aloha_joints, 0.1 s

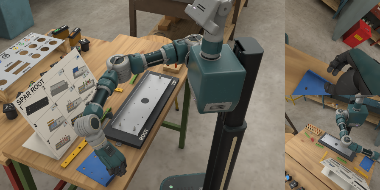R joints 83 -6 -92 64 116 -77 -76, 442 227 48, 5 -6 -100, -78 62 -7, 22, tips 15 28 124, 24 65 125, 6 65 125, -10 40 66, -21 39 59. Torso joints 694. Base. Camera 415 948 1013, -8 -76 -64, -99 11 0
[1.452, -0.106, -1.598, 1.115, 2.028, -1.351, -1.321, 0.23, 0.015, 0.028, 0.124, 0.024, 0.065, 0.125, 0.006, 0.065, 0.125, -0.010, 0.040, 0.066, -0.021, 0.039, 0.059, 0.694, 0.000, 0.000, 0.000]

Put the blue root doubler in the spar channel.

[1.453, -0.106, -1.598, 1.115, 2.027, -1.351, -1.322, 0.23, 0.015, 0.029, 0.125, 0.024, 0.065, 0.126, 0.006, 0.065, 0.125, -0.010, 0.040, 0.066, -0.021, 0.039, 0.059, 0.694, 0.000, 0.000, 0.000]
